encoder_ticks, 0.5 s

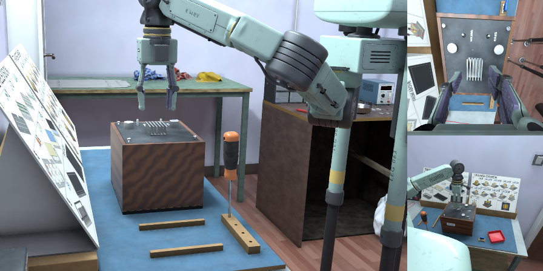R joints -53 110 68 98 66 108 33, 682 -3 242, -1 0 -100, -100 -7 0, 56. Torso joints 611. Base. Camera 868 1120 441, -25 -94 -24, -97 25 4
1446,3298,2819,3165,2798,3278,2420,56,611,0,0,2048

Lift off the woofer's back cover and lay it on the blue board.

1444,3280,2825,3181,2810,3265,2438,56,611,0,0,2048
